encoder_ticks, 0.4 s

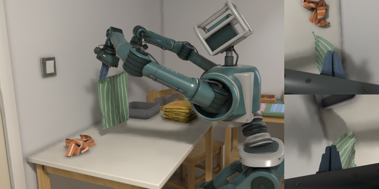R joints 120 15 -88 64 -86 97 -40, 573 -76 1098, 38 -1 -93, -93 1 -38, 2. L joints 120 29 -92 73 -84 95 -67, 574 174 1083, 38 1 -93, 87 -35 35, 2. Torso joints 250. Base. Camera -162 1244 1237, 44 -88 -19, -90 -44 -4
3411,2215,1048,2773,1075,3152,1595,2,3418,2383,1004,2878,1091,3125,1290,2,250,0,0,2048

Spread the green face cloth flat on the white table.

3385,2211,1034,2759,1045,3110,1580,0,3386,2377,992,2867,1057,3076,1282,0,250,0,0,2048
